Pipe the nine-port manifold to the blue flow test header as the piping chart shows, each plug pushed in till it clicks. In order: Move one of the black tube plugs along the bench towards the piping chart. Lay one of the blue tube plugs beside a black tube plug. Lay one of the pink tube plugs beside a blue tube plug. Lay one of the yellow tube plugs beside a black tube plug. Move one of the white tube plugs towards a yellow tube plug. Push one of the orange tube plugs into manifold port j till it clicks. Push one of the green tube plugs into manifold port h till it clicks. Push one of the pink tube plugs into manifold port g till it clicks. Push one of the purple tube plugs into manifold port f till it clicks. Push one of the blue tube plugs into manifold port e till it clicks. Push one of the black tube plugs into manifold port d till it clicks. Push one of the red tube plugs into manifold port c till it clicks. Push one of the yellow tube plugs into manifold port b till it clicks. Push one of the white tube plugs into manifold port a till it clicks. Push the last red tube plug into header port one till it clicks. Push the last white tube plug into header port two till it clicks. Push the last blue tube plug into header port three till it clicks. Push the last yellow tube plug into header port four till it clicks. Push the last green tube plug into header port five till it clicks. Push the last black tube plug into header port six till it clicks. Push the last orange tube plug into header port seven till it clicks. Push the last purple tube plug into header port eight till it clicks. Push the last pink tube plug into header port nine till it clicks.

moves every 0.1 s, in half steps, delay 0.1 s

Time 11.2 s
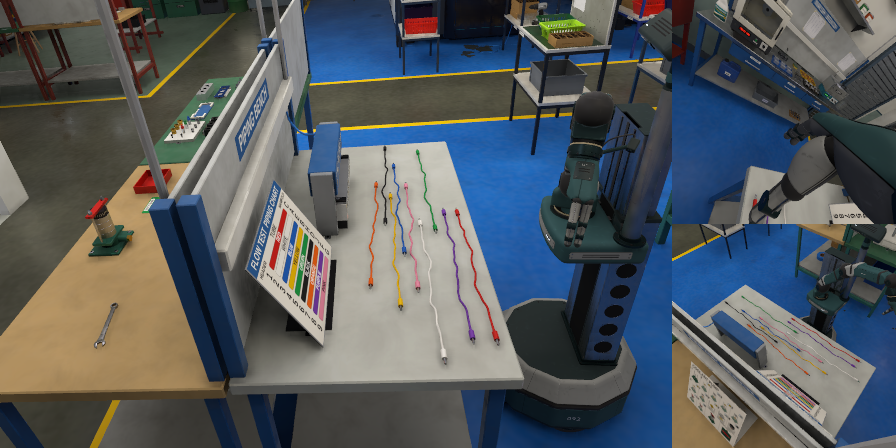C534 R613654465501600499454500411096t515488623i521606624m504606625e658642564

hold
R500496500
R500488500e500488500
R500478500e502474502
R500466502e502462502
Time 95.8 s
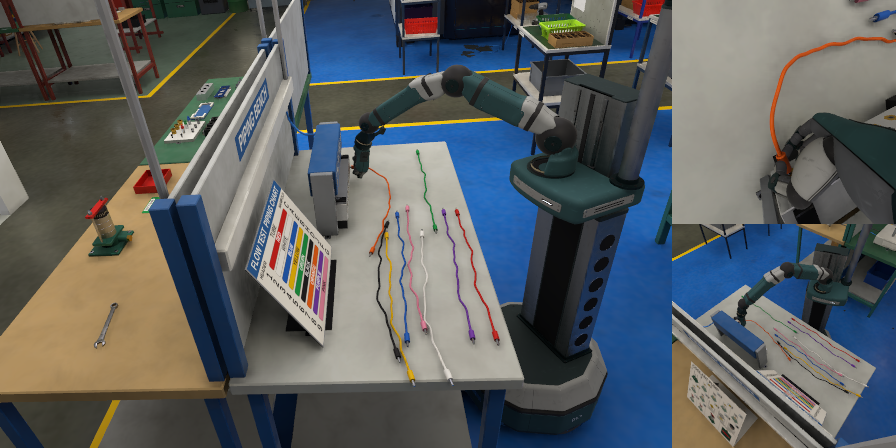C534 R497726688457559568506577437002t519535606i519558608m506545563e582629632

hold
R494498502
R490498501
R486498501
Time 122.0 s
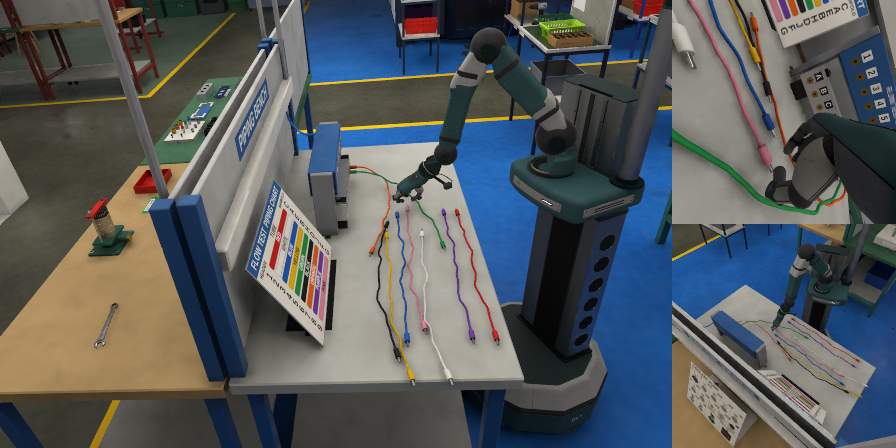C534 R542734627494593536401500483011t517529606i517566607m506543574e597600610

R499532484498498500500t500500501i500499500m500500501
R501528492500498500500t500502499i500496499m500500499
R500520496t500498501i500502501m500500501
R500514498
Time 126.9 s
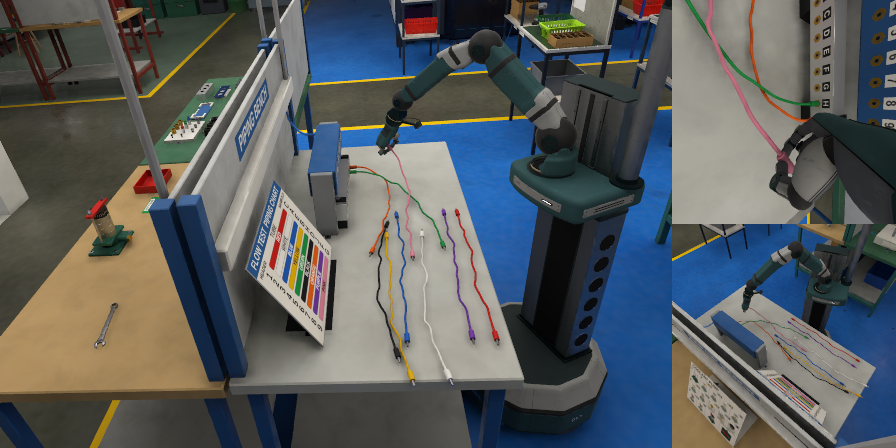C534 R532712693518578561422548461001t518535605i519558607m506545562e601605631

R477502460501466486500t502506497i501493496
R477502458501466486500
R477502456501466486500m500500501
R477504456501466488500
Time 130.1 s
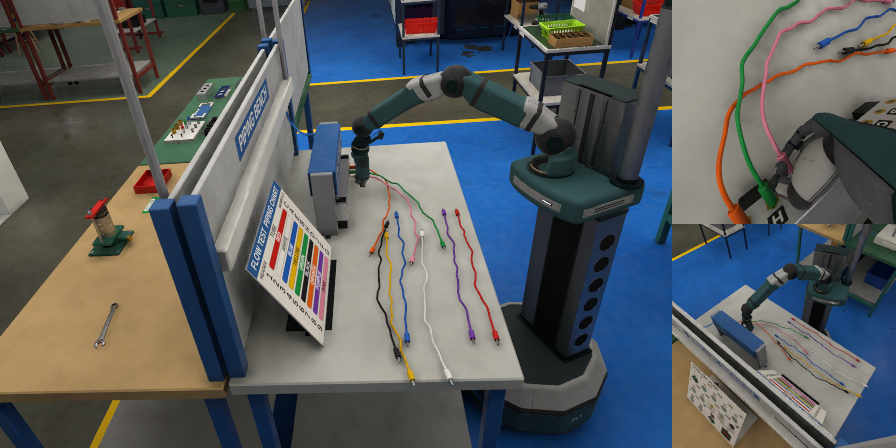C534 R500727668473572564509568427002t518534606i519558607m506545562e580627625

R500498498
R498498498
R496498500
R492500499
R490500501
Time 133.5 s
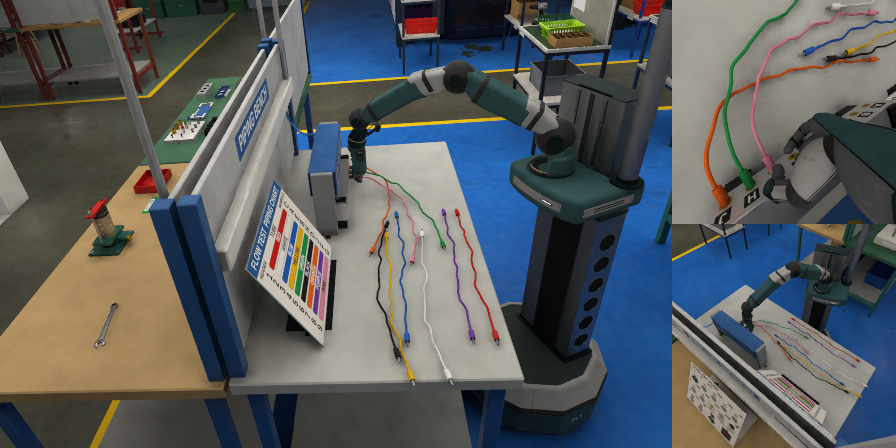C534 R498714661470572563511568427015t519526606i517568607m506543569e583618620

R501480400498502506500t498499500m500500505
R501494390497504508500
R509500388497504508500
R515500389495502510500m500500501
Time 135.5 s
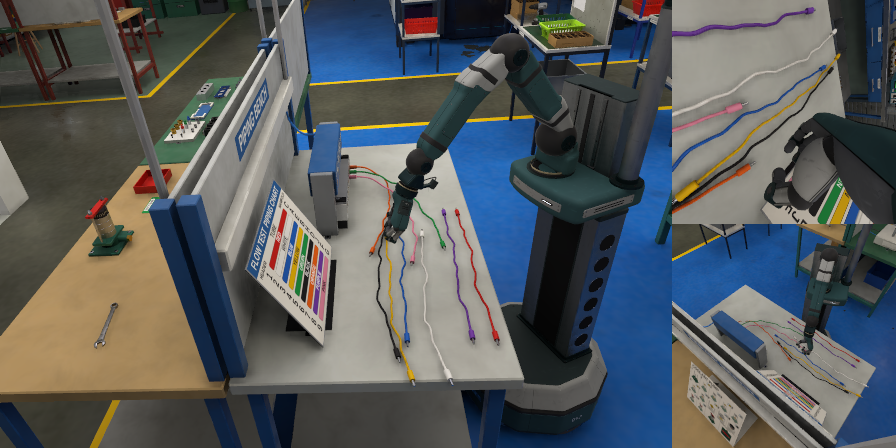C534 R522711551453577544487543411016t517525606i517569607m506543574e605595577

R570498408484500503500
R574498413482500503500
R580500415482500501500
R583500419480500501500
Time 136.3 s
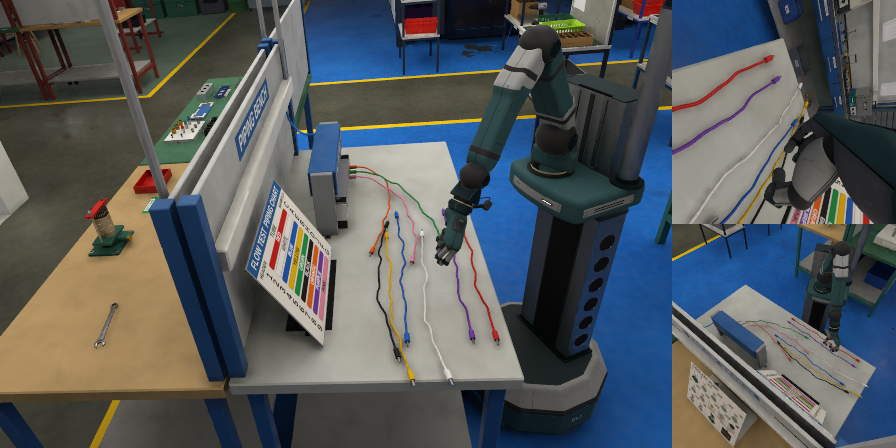C534 R555711518453585522485517403016t517525606i517569607m506543574e621589569

R596500444478500495500
R593500450480498493500
R583500459482498493500
R568500470484498493500
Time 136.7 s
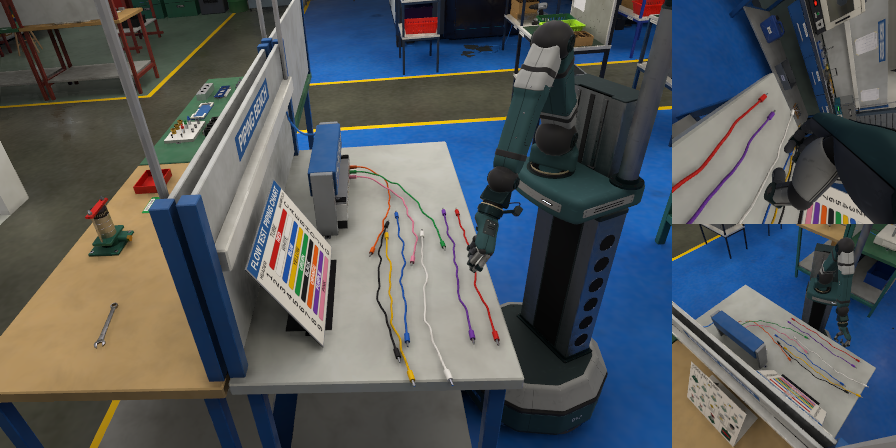C534 R574711508456589510487504401016t517525606i517569607m506543574e627587568

R547500481488500495500
R525500490
hold
hold
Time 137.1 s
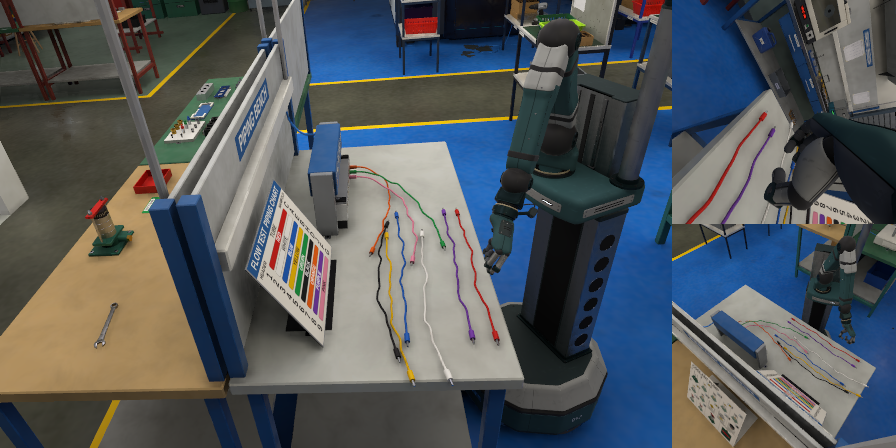C534 R580711505458591505487499401016t517525606i517569607m506543574e629587568

hold
B500500498
B500500493
B500500484
B500500475
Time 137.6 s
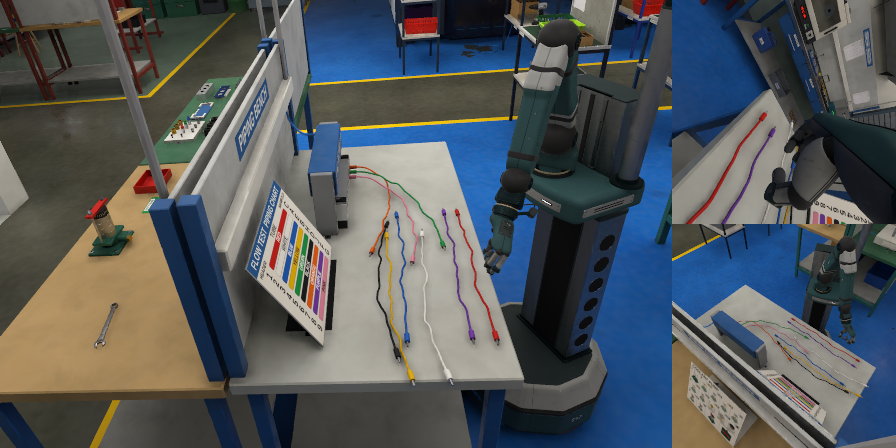C534 R579711506458591506485500401016t517525606i517569607m506543574e629587568

R498500502 B500500467
B500500459
B500500452
B500500445
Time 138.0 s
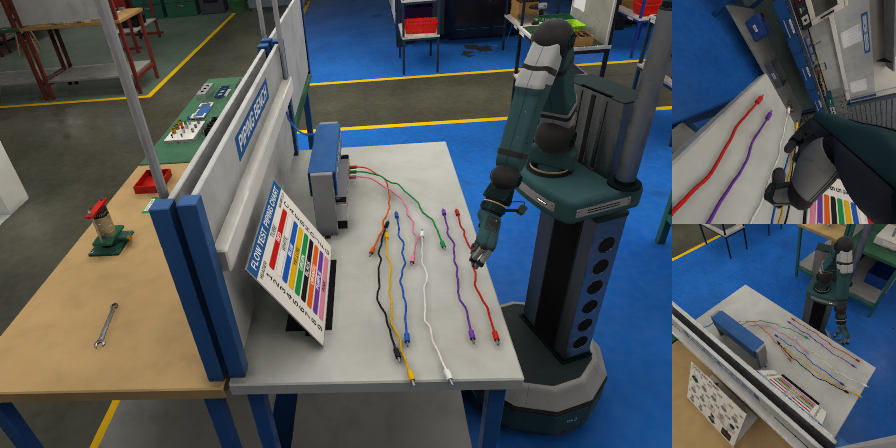C534 R569711516459591510475500403016t517525606i517569607m506543574e625587573

B500500439
B500500433
R498498502 B500500428
B500500423
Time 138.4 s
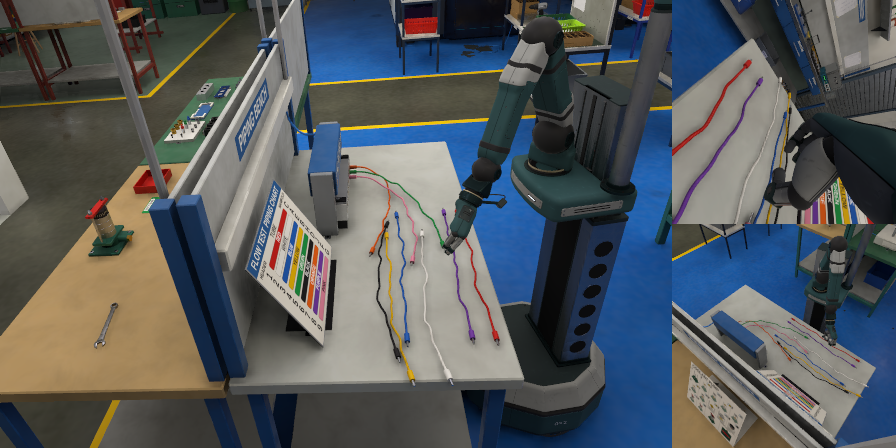C534 R556711534461591517458500409016t517525606i517569607m506543574e621587581

B500500420
B500500417
B500500415
B500500414
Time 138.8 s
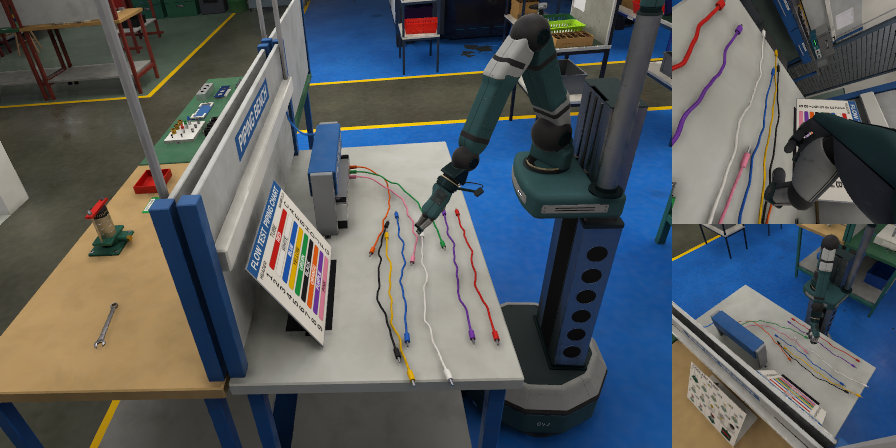C534 R543711562467591526438500422016t517525606i517569607m506543574e617587591

B500500414
B500500415
B500500416
B500500418
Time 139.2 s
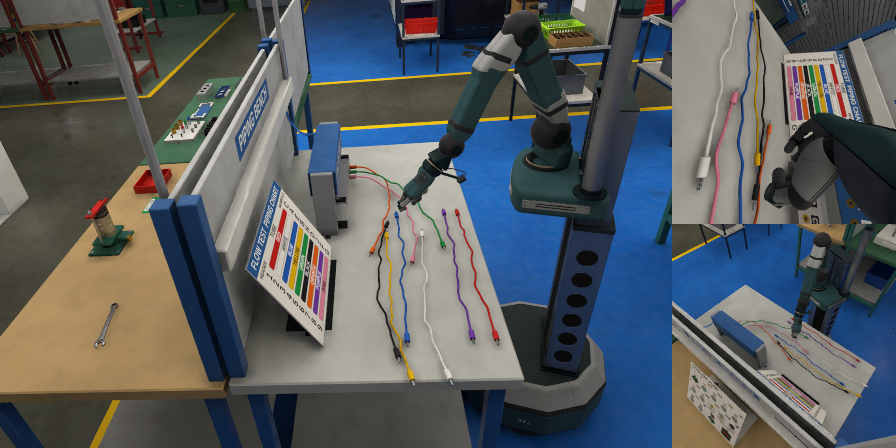C534 R537711593474591534420500439016t517525606i517569607m506543574e616587603

B500500422
B500500425
B500500430
B500500435
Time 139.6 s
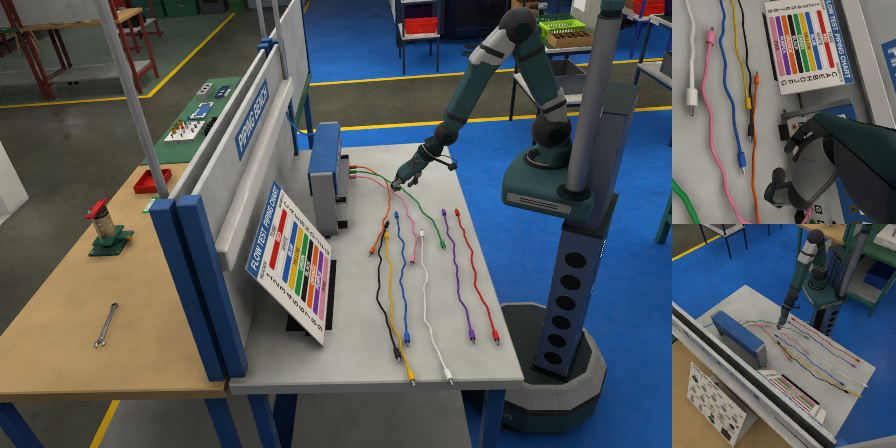C534 R538711622482591539409500459016t517525606i517569607m506543574e618587614

B500500441
B500500448
R500500500 B500500455
B500500463
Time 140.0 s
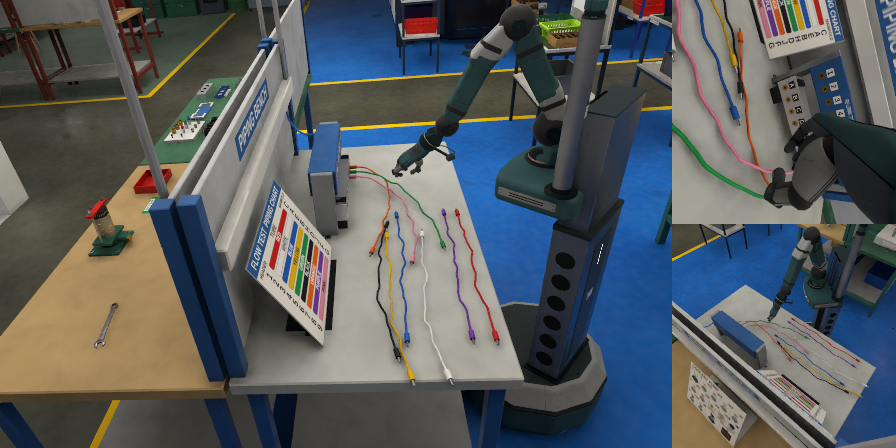C534 R544711642489591541403500474016t517525606i517569607m506543574e621587621

R500500498 B500500470
B500500479
B500500488
B498500496
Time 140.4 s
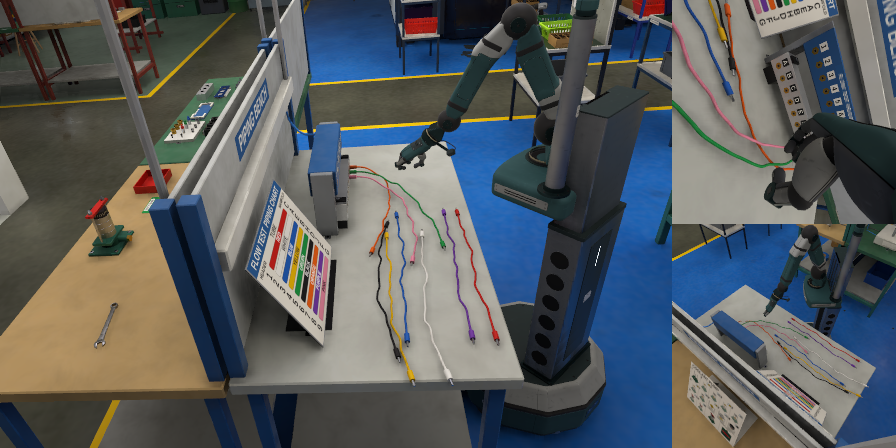C534 R547711651492591542402500482016t517525606i517569607m506543574e622587623

R500500500 B489500499
B475500500
B459500500
B448500500
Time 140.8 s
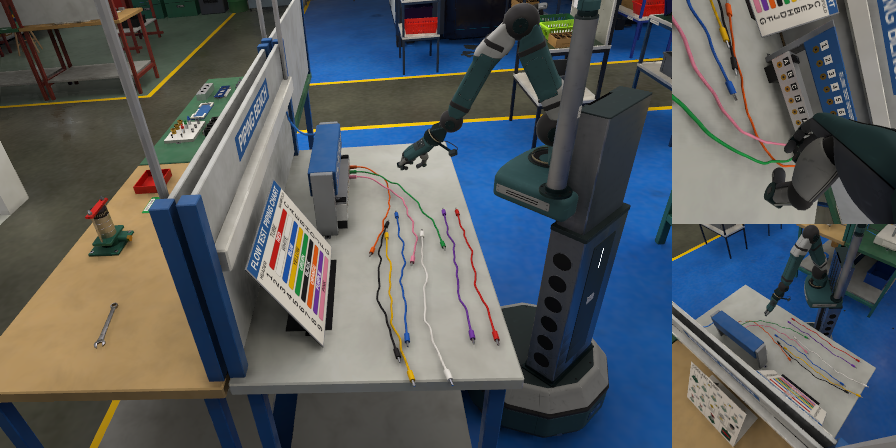C534 R551712647492591541402500483016t517525606i517569607m506543574e628587616

B442500500
B442500500
R500500500 B448500500
B458500499
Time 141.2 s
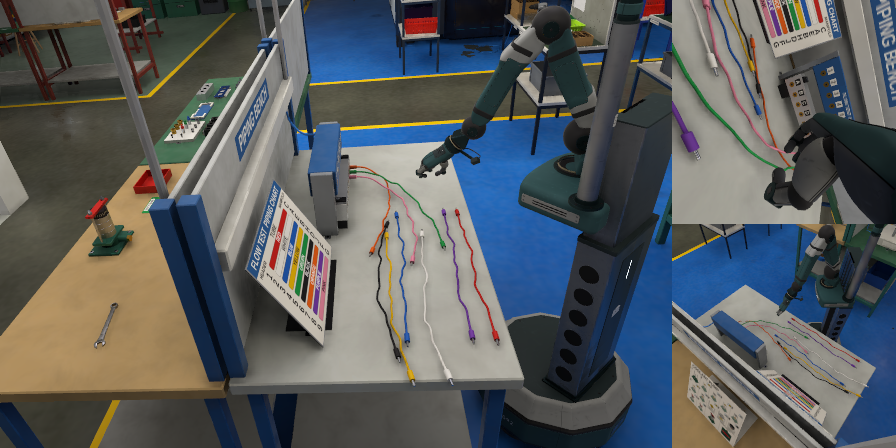C534 R567711628492591542402500483016t517525606i517569607m506543574e643587598

B471500500
hold
hold
hold
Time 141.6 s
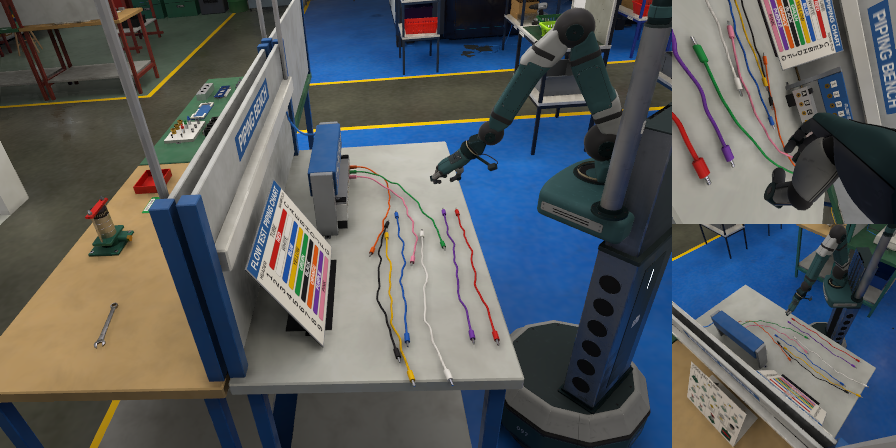C534 R573711620492590542402499483016t517525606i517569607m506543574e648587592

hold
hold
hold
hold
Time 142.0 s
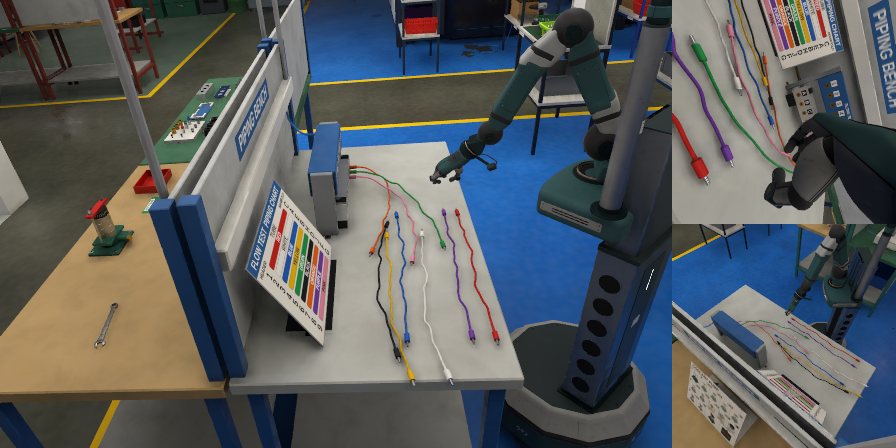C534 R573711620492591542402500483016t517525606i517569607m506543574e647587592

hold
hold
R500516500
R500534500
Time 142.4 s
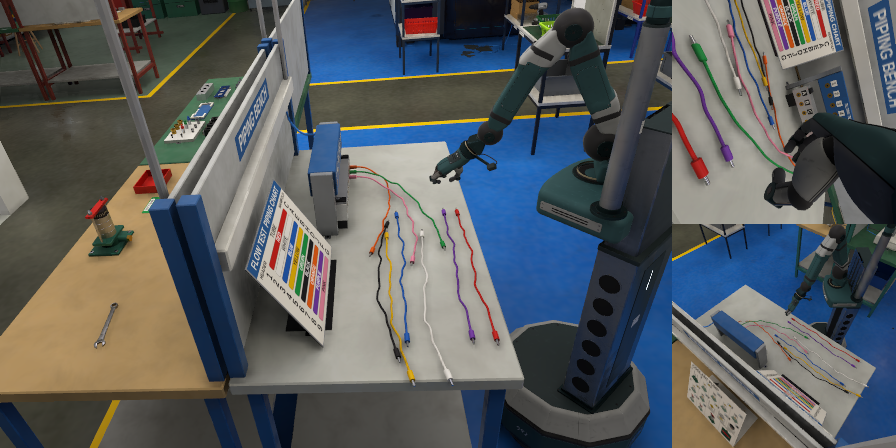C534 R573711620492591542402499483016t517525606i517569607m506543574e646587593

R498552500
R498562500
R498562498
R500556498
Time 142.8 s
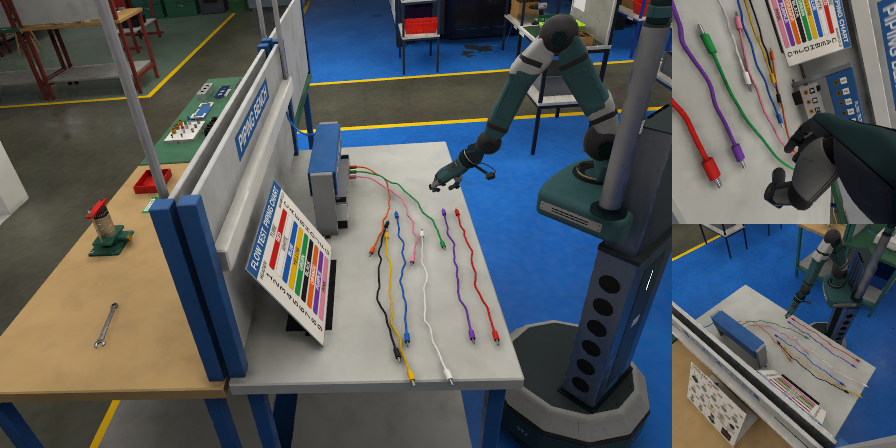C534 R573723620492591541402500483016t517525606i517569607m506543574e635593596

R500542498
R500530500
R500516500500498500500
hold
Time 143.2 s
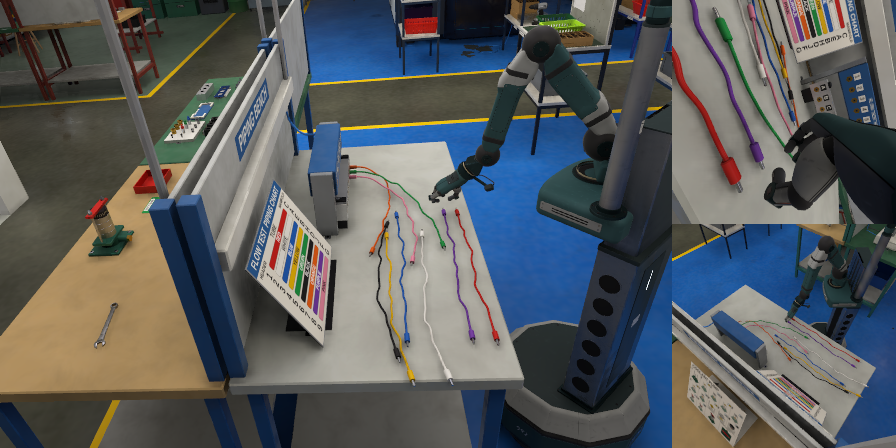C534 R572731620492591541402500482016t517525606i517569607m506543574e629598598

R500500498500500500500
hold
R500502498t500503500i500496500
R499514486500496500500t500504499i500496499m500500499
R498526476500494500500t500503500i500497500m500500501
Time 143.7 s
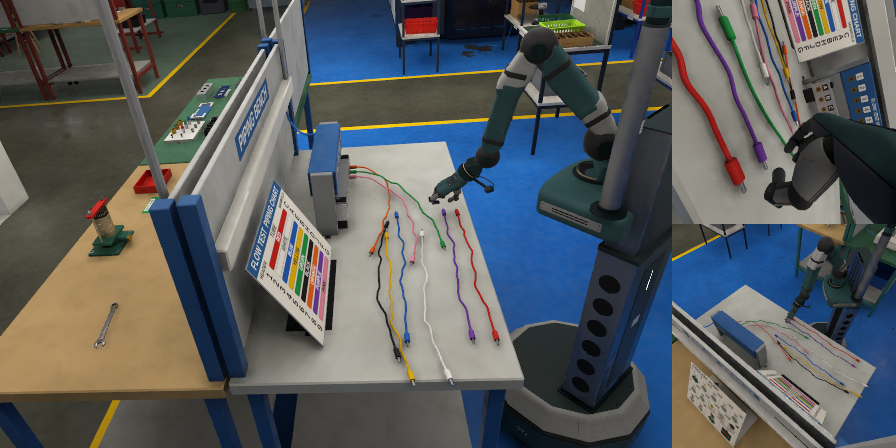C534 R572732620492591541402500482014t517527606i517567607m506543574e628599598

R498532476500494500500t501505498i501495498m500500499
R499532484500496500500t500500501i500500501m500500501
R501528490t500502499i500496499m500500499
R500520496t500498501i500502501m500500501
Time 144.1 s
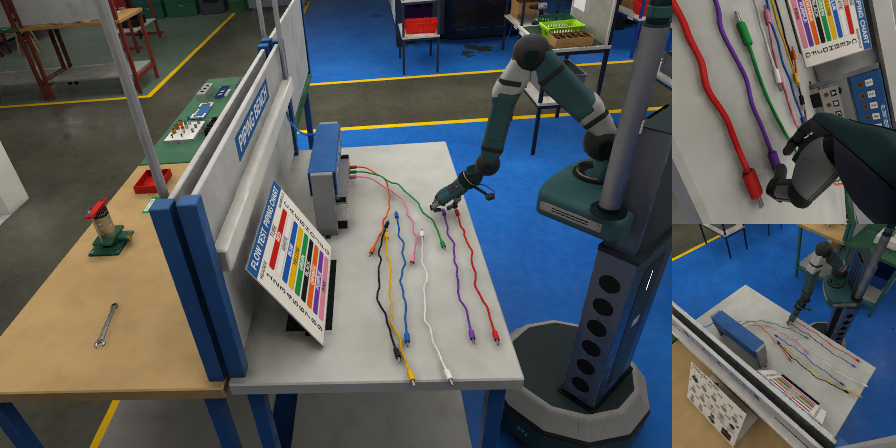C534 R572738616491591541402500478008t517530606i518564607m506543574e623604598

R500514498
R500510500
hold
Ri499501501
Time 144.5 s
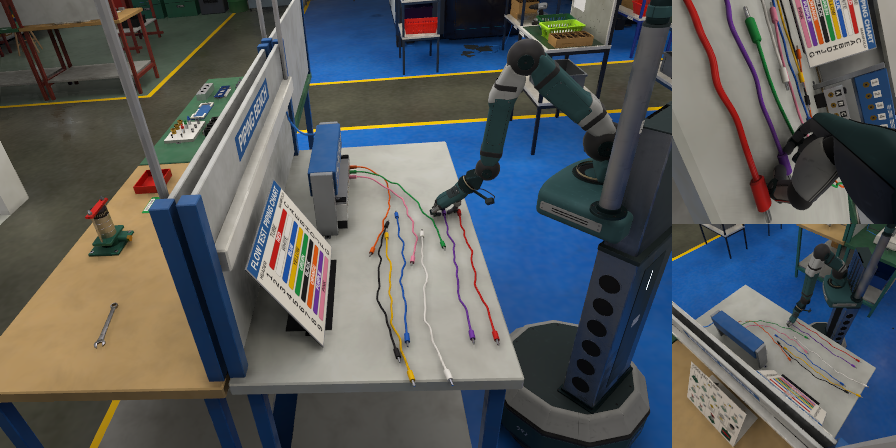C534 R572741615491591541402500478010t517529606i518564607m506543574e621605598

hold
hold
Rt500504500i500496501
hold
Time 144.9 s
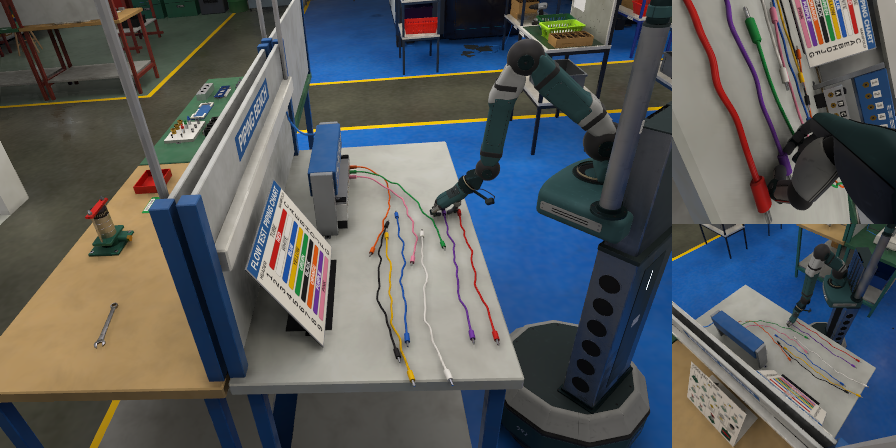C534 R572741615490591541402500478009t517530606i518564607m506543575e621605598

hold
Rt500503500i500496500
Ri500496501
Rt500498500i500500501
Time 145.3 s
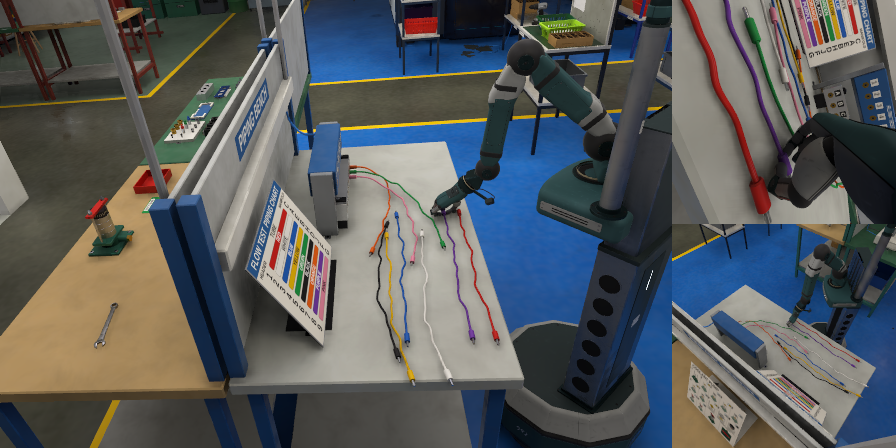C534 R572741615490591541402499478003t517533606i518560607m506543574e621605598

Rt501501499i501498499m500500498
Rt501504497i501496497m500500497
R502502500t501506497i501495497m500500497
R502500500t501506498i501494498m500500497
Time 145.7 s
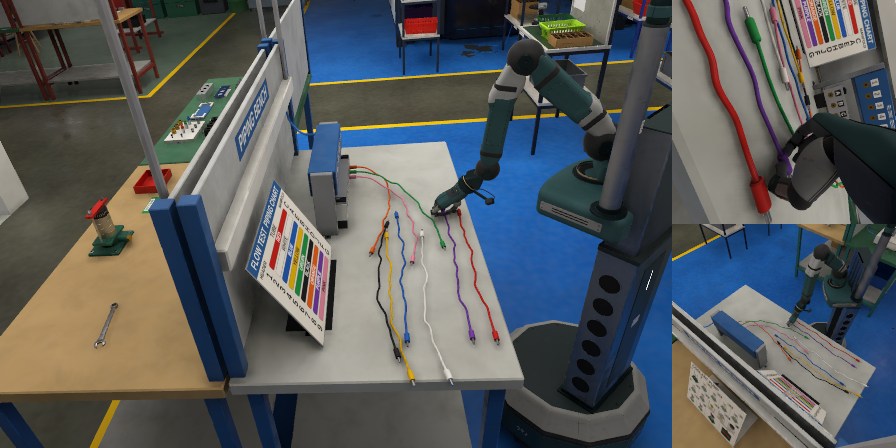C534 R572741615491591541402500478002t518534605i519559606m506543572e621605598

Rt500505499i500495500m500500497
Rt500502499i500498500m500500497
Rt500502499i500499500m500500497
Rm500500497
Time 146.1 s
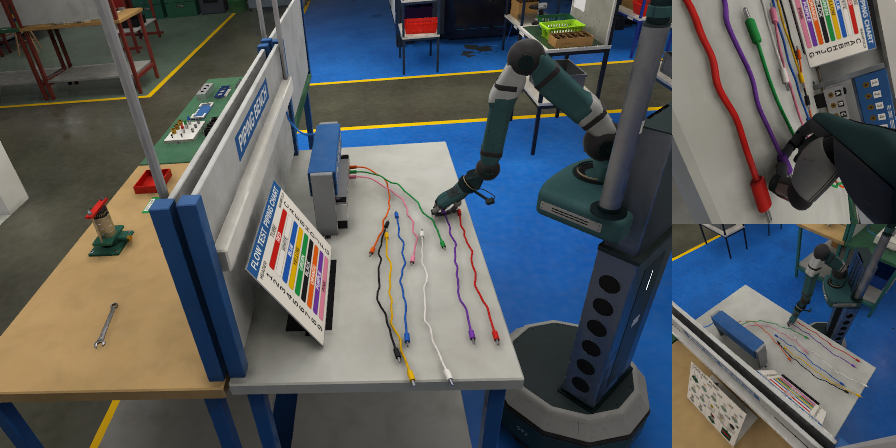C534 R572741615491591541402500478002t518534606i518559607m507543568e621605598

Rm500500497
R500490500t501505498i501495498m500501498
R500470500t501508496i501492496m500501498
R500446500
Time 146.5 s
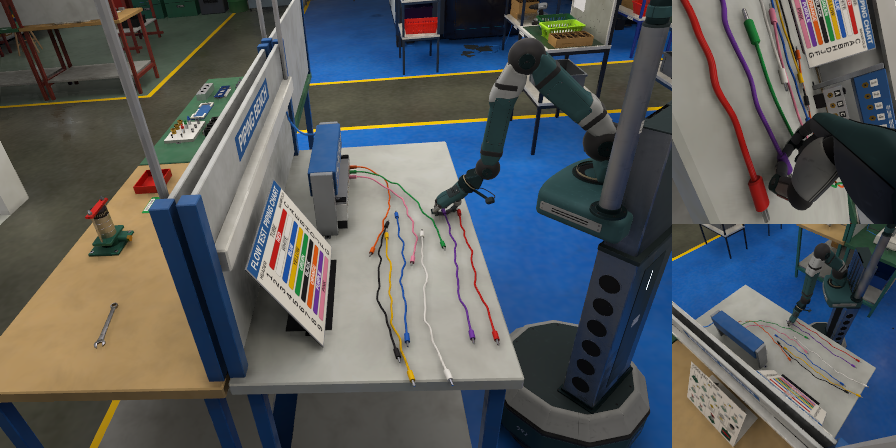C534 R572738615491591541402500478002t518534606i518558607m507544565e623603598

R500422500t501509496i501492497m500501498
R500412502
R502412502t501510495i502491496
R500422502
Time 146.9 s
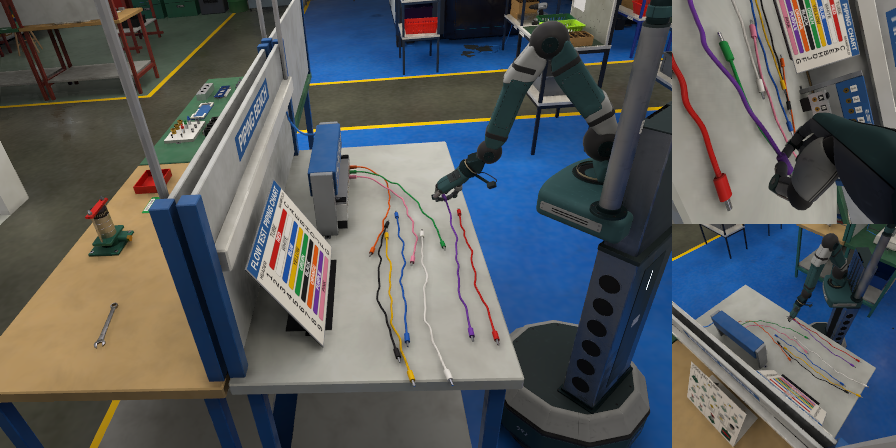C534 R572721615490591541402500478003t517534606i518558607m507545563e638591593

R500436500i501492496
R500458500i501492496
R500480500
hold
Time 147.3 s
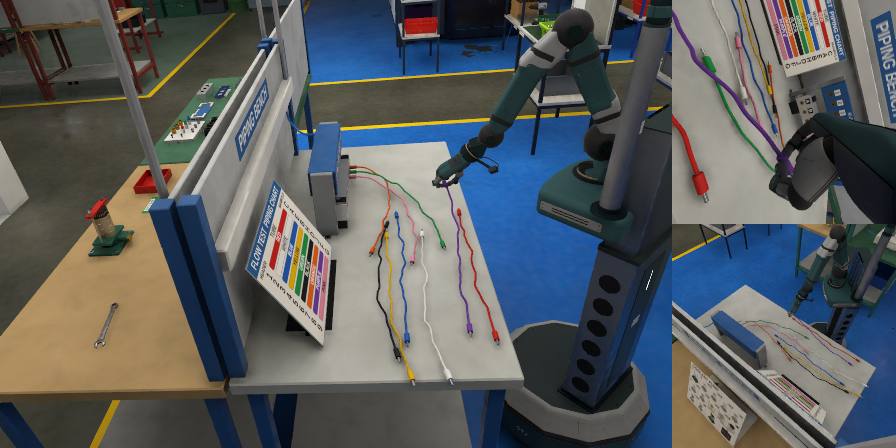C534 R572711615491591541402500478002t517534606i519558607m507545563e647586591

hold
hold
B503500502
B515500507
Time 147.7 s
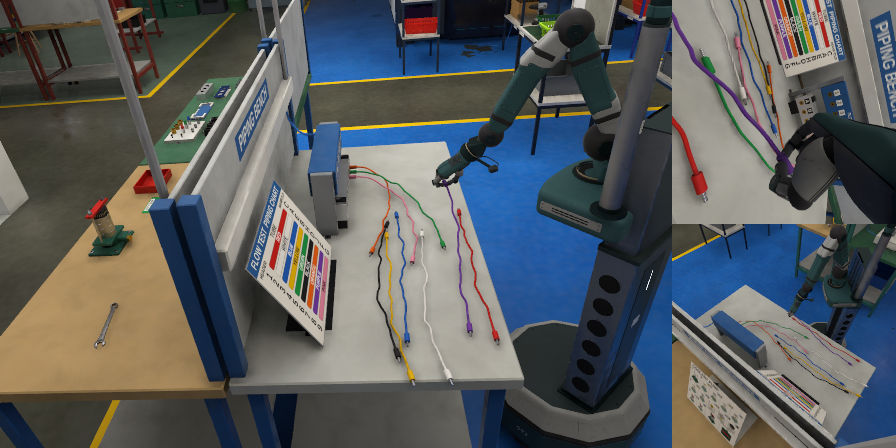C534 R572711615491591541402500478002t517534606i519558607m507545563e647586591

B531500516
B544501523
B551501527
B550501526
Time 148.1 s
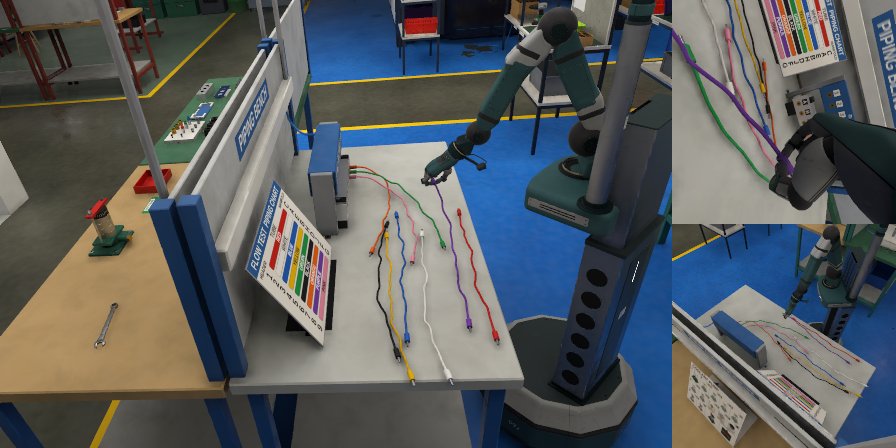C534 R559712621488591541404500472002t517534606i519558607m507545563e635586601

B542501522
B527501514
hold
hold
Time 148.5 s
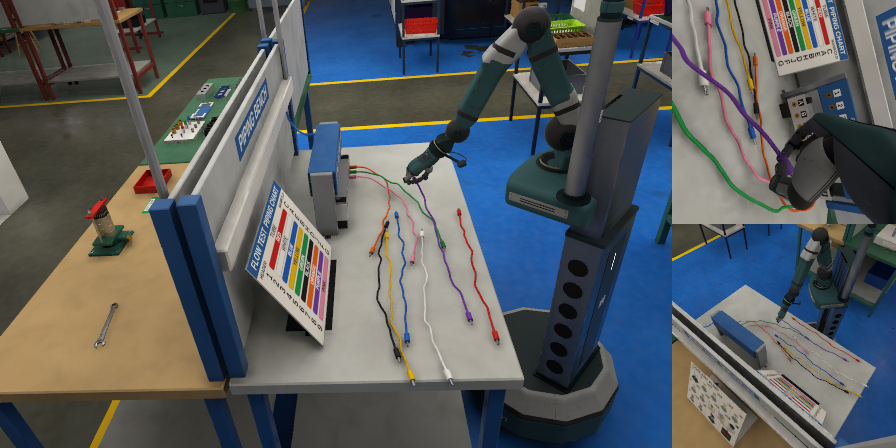C534 R548712625487591540405500468002t517534606i519558607m507545563e626586608

hold
hold
hold
hold
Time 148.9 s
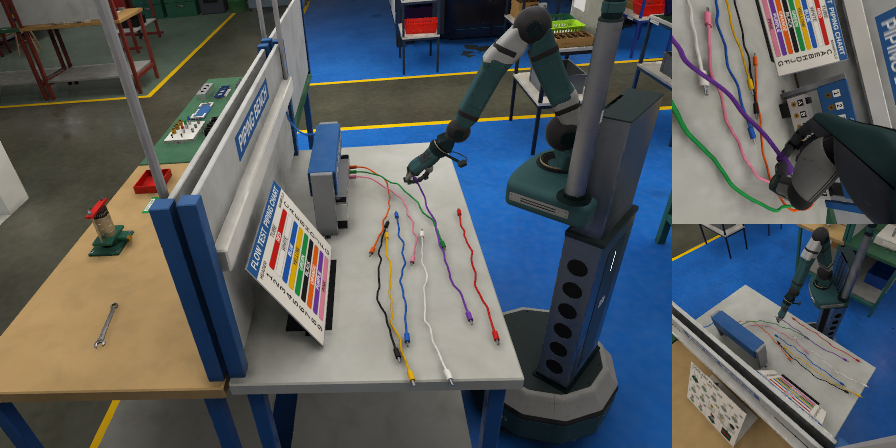C534 R549712625487591540405500468002t517534606i519558607m507545563e626586608

hold
hold
R494500524502502498500
R491500548504506496500
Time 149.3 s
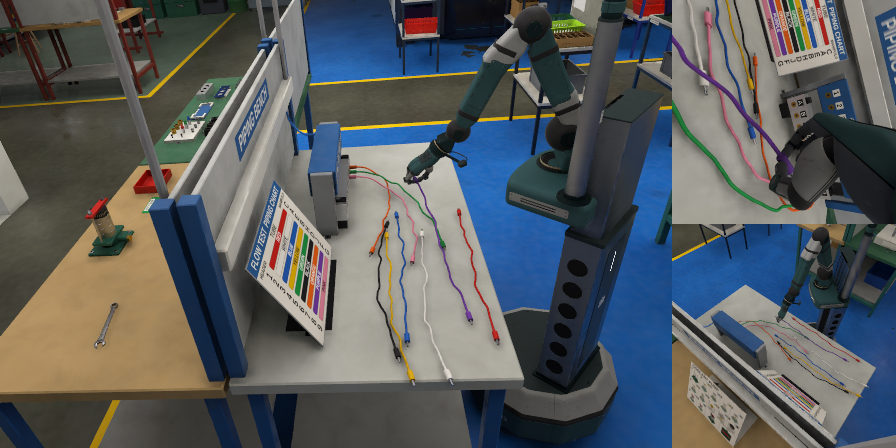C534 R549711626487590541405501469002t517534606i519558607m507545563e626587608

R487500575504510494500
R486500597507512492500t502511495i502490495
R489500611507514492500t502513493i502488493
R496500616507514490500t503515492i503487492
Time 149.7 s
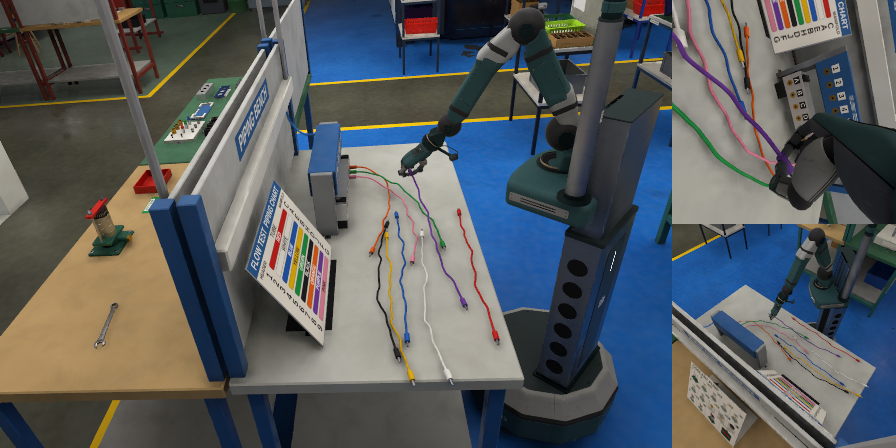C534 R546712644495589545403506477002t517534606i519557607m507545563e623589614

R502498616507512490500t503517490i503485490
R508498619507512490500t503519489i504484489
R514500619507512492500t503520488i504483488
R520500618507512492500i504483489
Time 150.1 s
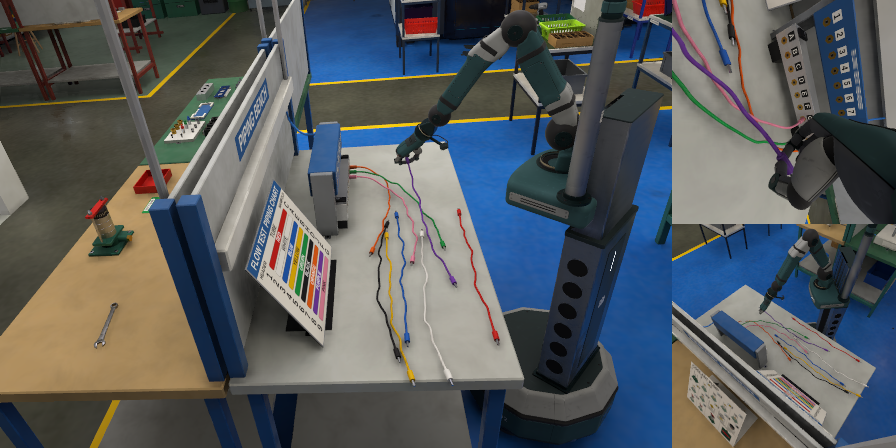C534 R547712668505587549402514486002t518535606i518557607m507545563e621592623

R527500614505512490500
R531498614505512490500
R535498615505512492500
R539500613503512490500
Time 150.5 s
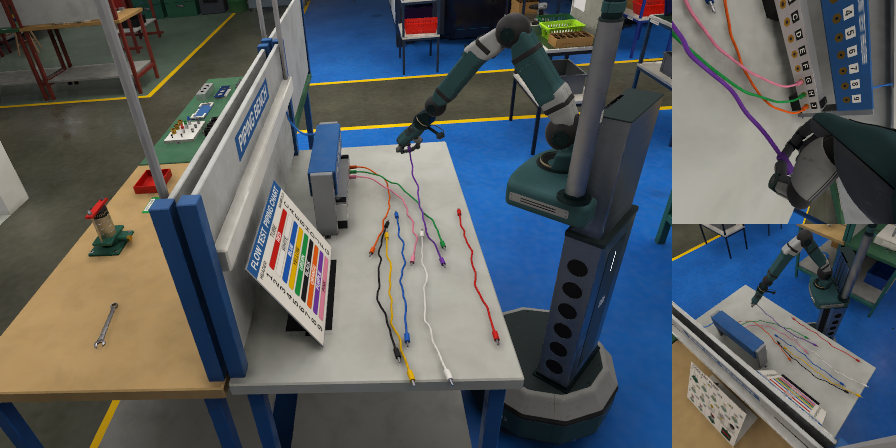C534 R553711691515585550402520495002t519535606i518557607m507545563e621595632

R541500611503506488500
R537500603503500484500
R517502575503488480500
R493502542503476478500
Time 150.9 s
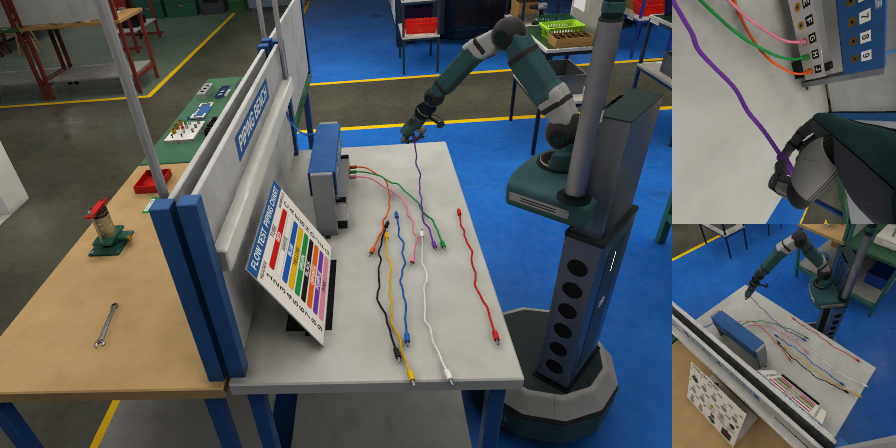C534 R559712711524582551405531495001t519535606i518558607m507545563e620600641

R472502504503468480500
R459502477503466482500
R451502459503464484500
R447502448503464486500t502517490i504484490
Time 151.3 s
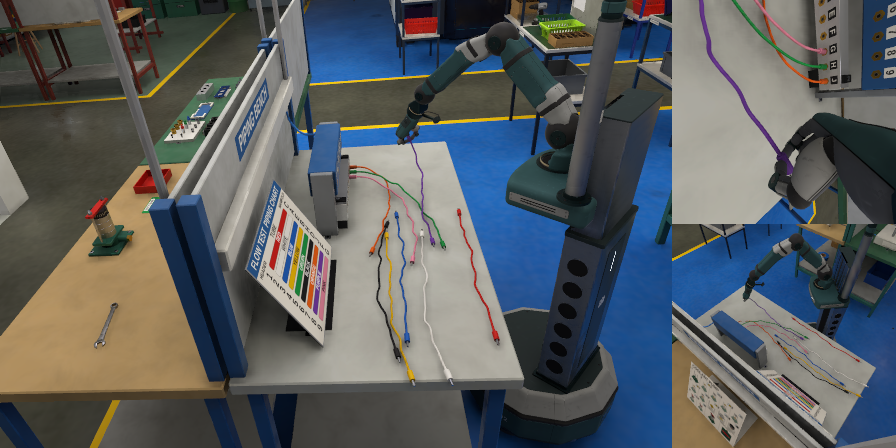C534 R552712709522578559414544474001t519535606i518558607m507545563e615603641

R446502442501464486500t501513493i503487493m500500499
R448502438501464486500t501509495i502491495m500500498
R448502436501464486500t500508496i501492496m500500499
R450502435501464488500t501510495i502490495
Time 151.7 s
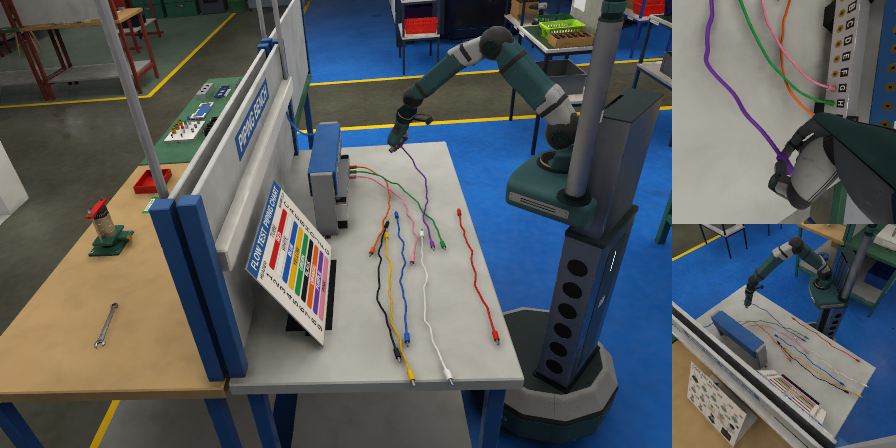C534 R541712697513575564429552453002t518534606i518557607m507545562e610605637

R452502433503464488500t501509496i502492496
R454502431503464488500t501511495i502490494m500500501
R456502431501464488500t501510495i502491495
R456502431501464488500
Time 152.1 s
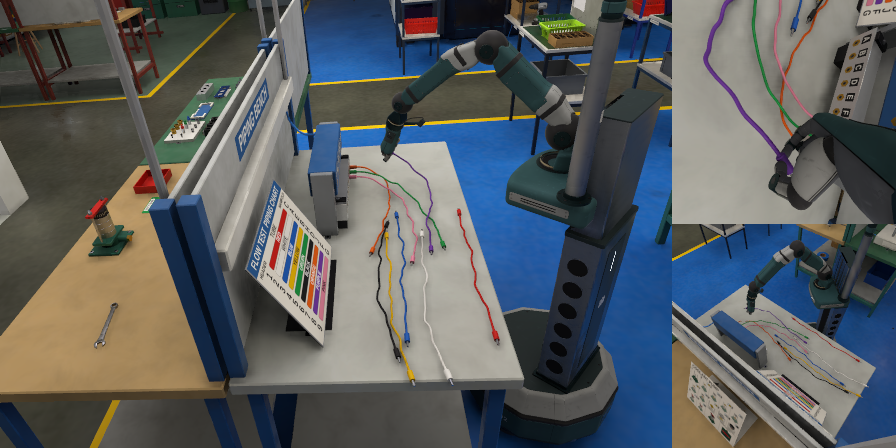C534 R531713683502574568448559438002t518534606i519558608m507545562e605606632

R461502429501464488500
R463502427503464488500t501512494i501489493
R465502428503462488500t502514493i501487492
R467502428503462488500t502516492i502486491
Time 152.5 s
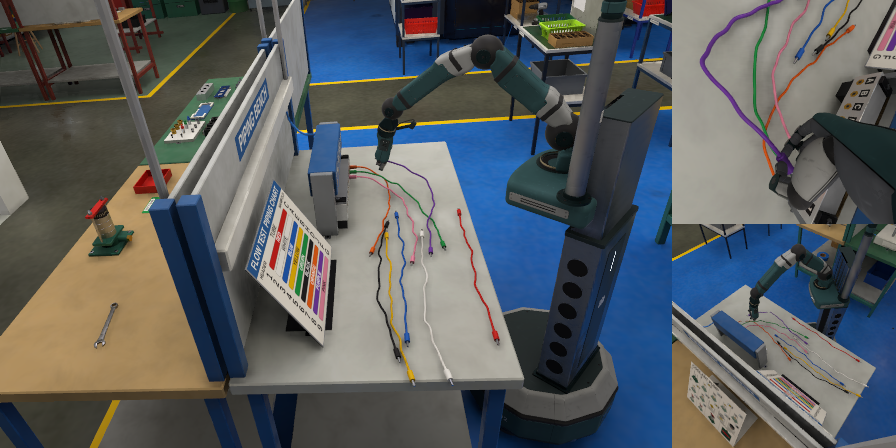C534 R522713668490573568472563428002t518534606i519557607m507545563e601608626

R467502426501464490500t502518490i503484490
R469504426501464490500t503519489i502482488
R467512426501464488500
R467522430501464490500
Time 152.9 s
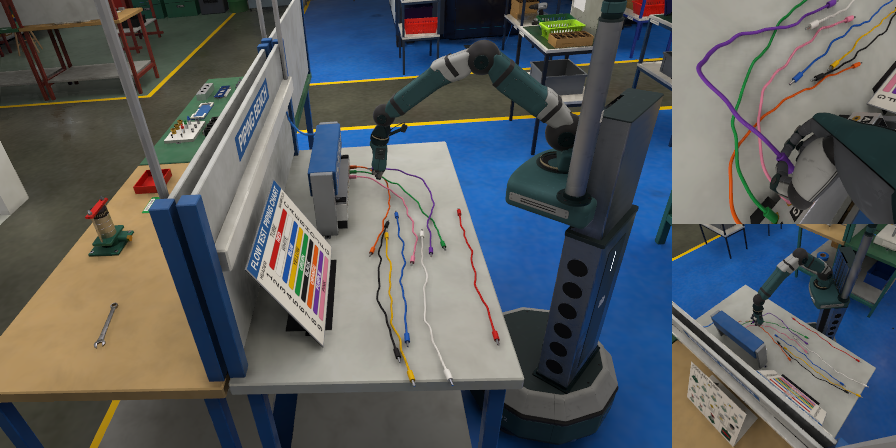C534 R515714653478574564497565424001t517535606i519558608m507545563e596610620

R463540445501472492500
R464552464500482496500
R471552484500492498500
R478538495500496500500
